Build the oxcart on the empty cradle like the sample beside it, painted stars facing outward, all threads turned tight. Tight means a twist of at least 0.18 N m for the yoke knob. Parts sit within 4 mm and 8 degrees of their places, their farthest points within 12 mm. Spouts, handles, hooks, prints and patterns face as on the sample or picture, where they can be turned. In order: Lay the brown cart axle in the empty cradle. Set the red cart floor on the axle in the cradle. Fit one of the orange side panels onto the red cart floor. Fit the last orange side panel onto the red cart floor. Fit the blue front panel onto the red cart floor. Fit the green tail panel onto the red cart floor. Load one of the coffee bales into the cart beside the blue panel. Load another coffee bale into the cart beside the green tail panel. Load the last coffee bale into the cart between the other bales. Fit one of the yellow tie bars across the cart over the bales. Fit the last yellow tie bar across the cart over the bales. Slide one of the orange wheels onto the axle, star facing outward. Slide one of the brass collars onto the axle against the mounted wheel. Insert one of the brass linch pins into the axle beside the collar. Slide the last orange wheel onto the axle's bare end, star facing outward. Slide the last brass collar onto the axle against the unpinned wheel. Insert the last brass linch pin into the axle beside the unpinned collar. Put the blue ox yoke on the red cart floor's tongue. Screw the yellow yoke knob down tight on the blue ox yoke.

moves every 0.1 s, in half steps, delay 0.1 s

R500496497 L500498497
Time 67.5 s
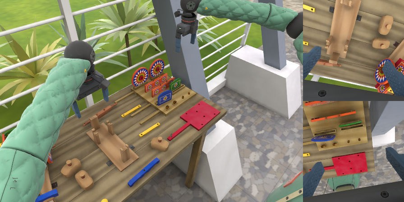C543 R542636499500600500570500571110e666598478 L445639392500600500430500429110e440600266

R504488496
R510476493
R529464481 L503496497
R552458464
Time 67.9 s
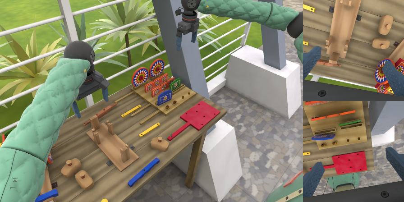C543 R544633498500600500570500571110e667597478 L445639392500600500430500429110e440600266

R575462452e554500492
R589470446e569506490
R591482446e569514490
R591490443e572516488
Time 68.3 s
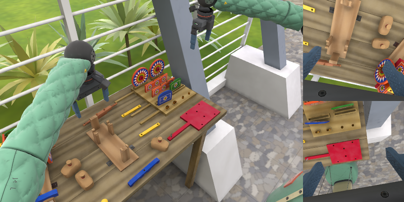C543 R560626488500600500570500571110e681597475 L445639392500600500430500429110e440600266

R591496443
R593496442
R594500440
R593502442e571530479
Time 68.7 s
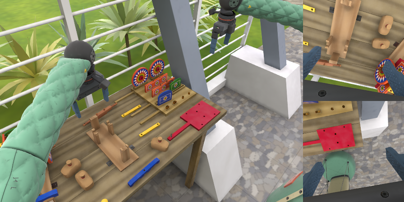C543 R580625476499600500570500571110e700603472 L445639392500600500430500429110e440600266

R593506442e571532476
R591508440e570538475
R591512440e570542472
R591514443
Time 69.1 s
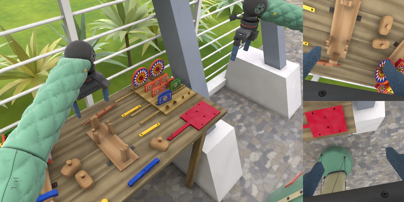C543 R601627464500600500570500571110e719611465 L445639392500600500430500429110e440600266

R590520444
R582526448 L500498497
R559528460
R536524476
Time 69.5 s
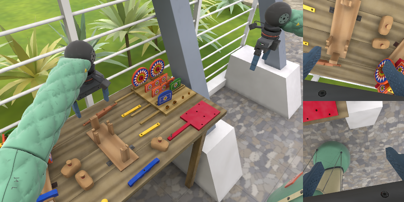C543 R619633453500600500570500571110e735623457 L445639392500600500430500429110e440600266

R515516487
R505506494
hold
hold
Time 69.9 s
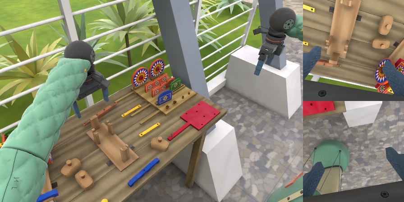C543 R622636451500600500570500571110e739627454 L445639392500600500430500429110e440600266

hold
hold
R500496494
R498494493
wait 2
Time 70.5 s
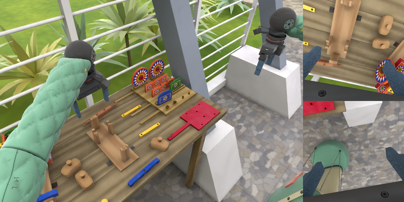C543 R622636450500600500570500571110e739627454 L445639392500600500430500429110e440600267

hold
B502500500
B507498498
B515495496
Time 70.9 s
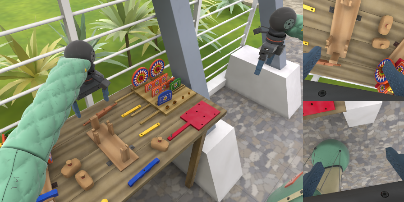C543 R622635451500600500570500571110e739627455 L445639392500600500430500429110e440600267

B522493494
B528491493
B532490492
B533490492
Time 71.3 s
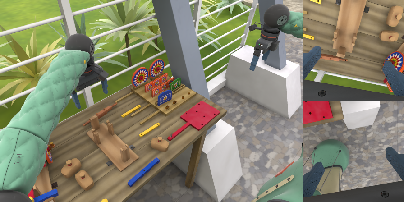C543 R620636461500600500572500570110e737627461 L441639406500600500428500430110e435600279

B532490492
B528491493
B522493494
B515495495
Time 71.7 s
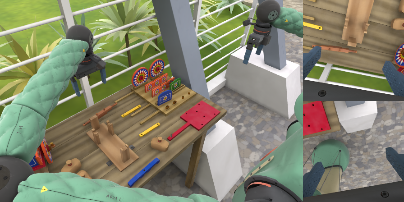C543 R617636473500600500573500568110e735627471 L438639422500600500427500432110e428600295

hold
hold
hold
hold
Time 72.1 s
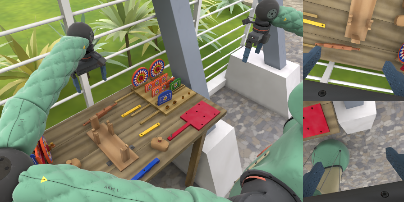C543 R618635475500600500574500568110e735627473 L438639425500600500426500432110e426600300

hold
R499500502
hold
hold
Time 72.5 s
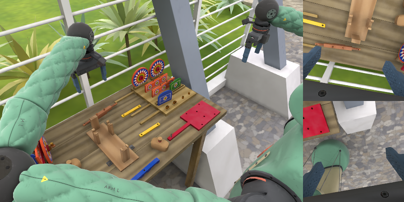C543 R617636475500600500574500568110e734627474 L437639426500600500426500432110e426600301

hold
hold
L499496502500492500500
L498496509500482500500
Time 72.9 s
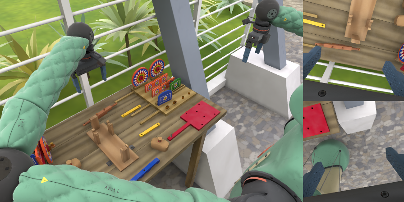C543 R618636475500600500574500568110e734627473 L437639426500600500427500432110e426600300

L496504517500468500500
L493514523500456500460
L492526528500448500460
L491534529502442501460e503504539
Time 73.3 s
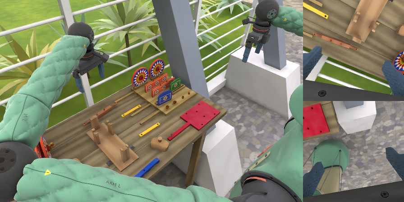C543 R618636475500600500574500568110e734627473 L436641430500600499448500415097e427600304

L491542532502438501460e505504541
L491544532502438501474e504510542
L491548532500440500500e504514545
L490552533501440498500
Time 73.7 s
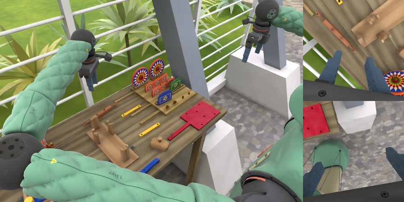C543 R618636475500600500574500568110e734627473 L434651438500600499492499400042e427601311

L492562535503440500500
L491568532502440501500
L491576532500438500500
L491582532500440500500e504534551
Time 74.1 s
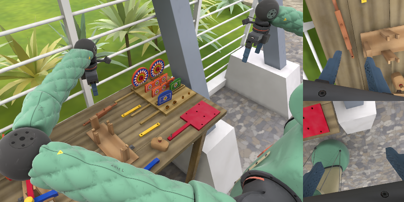C543 R618636475500600500574500568110e734627474 L432666446500600500537499407042e428605318

L492590528502448501500e504536545
L493594523502456501500e504540542
L497592516502466501500
L498582509502478501500
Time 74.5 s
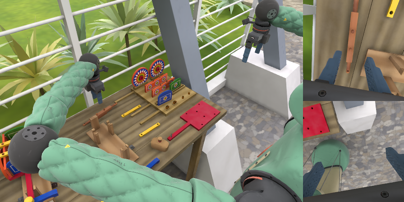C543 R618636475500600500574500568110e734627473 L431686453500600500569500427042e428611326

L497560503500490500500
L500538500
L501514498
L500502497502500501500
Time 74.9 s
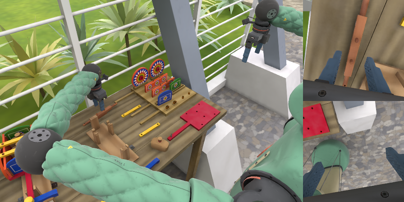C543 R617636475500600500574500568110e734627473 L431699454500600499574499432042e428618329

L500496497
hold
hold
hold
L500496497
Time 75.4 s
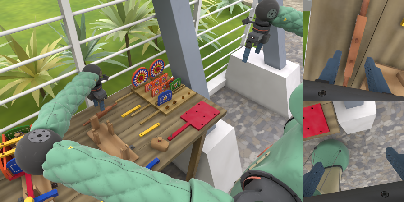C543 R618636475500600500574500568110e734627473 L430699454500600500574500433042e428618329

L500494494
hold
hold
hold
L501520498
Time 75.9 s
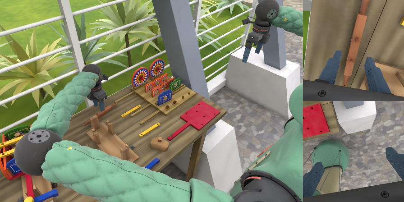C543 R618636475500600500574500568110e734627473 L430698453500600500574500433042e428618329

L501540498
L500544497
L500536497e503522518
L500526497e504514517
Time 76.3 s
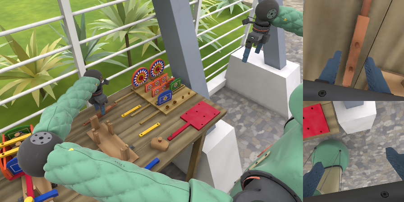C543 R617636475500600500574500568110e734627474 L430706453500600500574500433042e427622330

L501516498
L500508497
L500502497
hold
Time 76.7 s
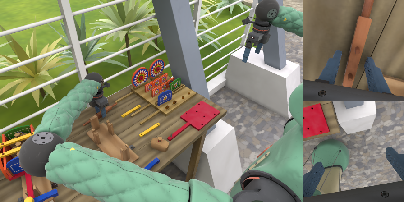C543 R618636475500600500574500568110e734627474 L431710454500600500574500433042e427623330

L500498497500500500460
L500498497500500500460
L500498497501500498460
hold
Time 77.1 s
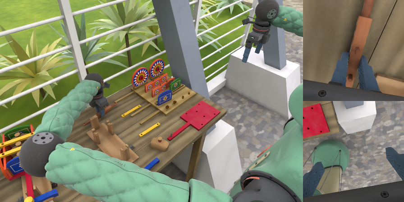C543 R618636475500600500574500568110e734627474 L431710454500600500574500432017e427623330

hold
hold
L500484497
L501466496
L501436493
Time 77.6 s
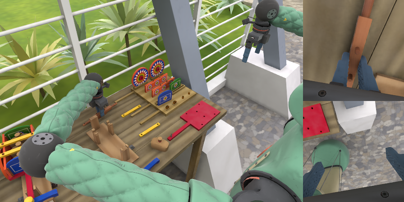C543 R618636475500600500574500568110e734627474 L430710454500600500574500432017e427623330

L504414485
L509406471500502500500
L512406455e497460466
L517422436500504500500e494462451
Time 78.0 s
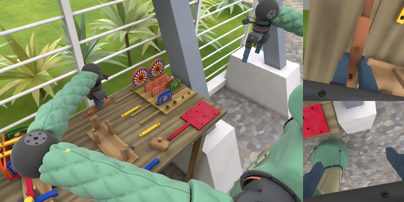C543 R618636475500600500574500568110e734627474 L431693450500600501573500432017e427616325

L523436420498506499500
L526460404498506499500
L527478400498506499500
L527498403500506497500e491506421
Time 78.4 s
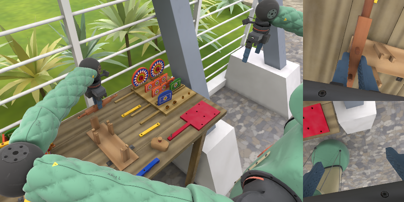C543 R618636475500600500574500568110e734627473 L436680434500600500571501429017e425609308

L527510413500506497500e494506432
L519518437e496510458
L510520464500502500500e497514482
L504512485e497514500
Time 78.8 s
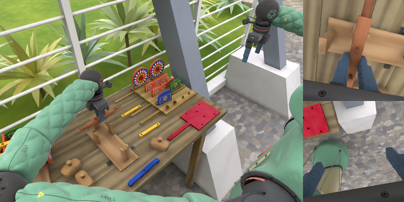C543 R618636475500600500574500568110e735627473 L441681416501600501568500427017e423610292

Le498510506
hold
hold
L500502497
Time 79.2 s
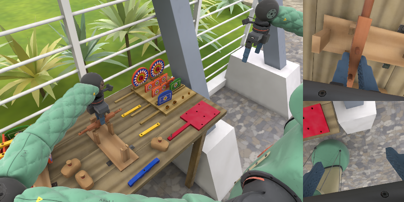C543 R617636475500600500574500568110e734627473 L442683415500600501568500426017e423611290

L500512497
L500524497
L500532497
L500532497
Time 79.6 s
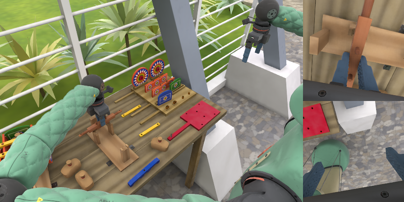C543 R618636475500600500574500568110e734627473 L442686415501600501568500426017e423612290

L500526497
L500518497
L500512497e500504513
L500506497
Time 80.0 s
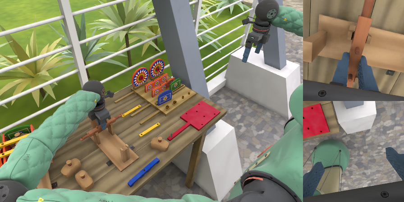C543 R617636475500600500574500568110e734627473 L442693415501600501568500426017e422615291

hold
hold
L500500497500500500511
hold
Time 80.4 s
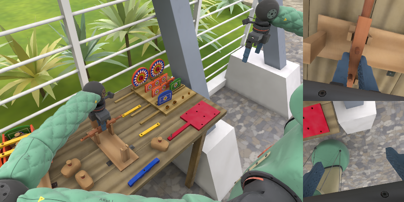C543 R618636475500600500574500568110e734627473 L442693415500600500568500426017e422615291

hold
hold
hold
hold
L500486497
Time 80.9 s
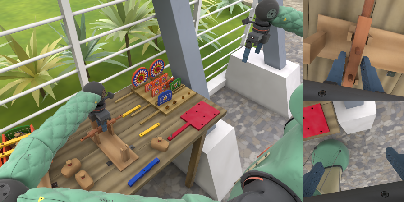C543 R618636475500600500574500568110e734627473 L442694415500600500568500426028e422615292

L500474497
L500454497
L504442498
L524440502e506474515
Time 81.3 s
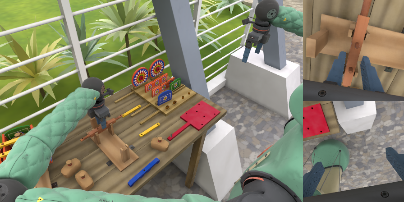C543 R617636475500600500574500568110e734627473 L442687415500600500568500426028e423613291

L549450507e505476525
L575464514e505480538
L592482518500500500514e506484549
L601496517e506488558
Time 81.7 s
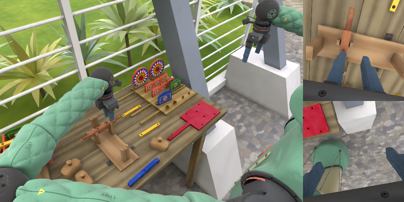C543 R618636475500600500574500568110e735627473 L454678417500600500568500426028e424608294

L601502517e508490565
L598506517e508492565
L601510517e510496572
L599512516e512498573
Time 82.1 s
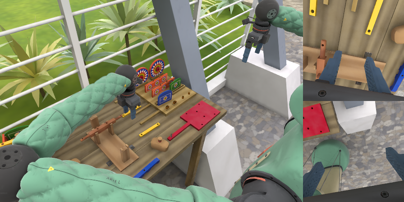C543 R618636475500600500574500568110e734627474 L477679422500600500568500426042e426604306

L598512517e515498575
L598516517e518500581
L599518516e521500583
L596520516e523502582
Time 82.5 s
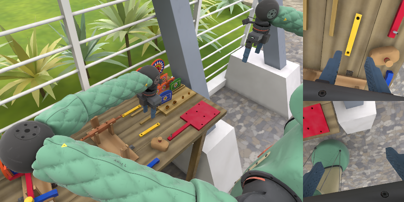C543 R618636475500600500574500568110e734627474 L499683426500600500568500426042e429602321

L594522516e527508586
L599524516e532510592
L599526516e535510592
L596528516e541516594
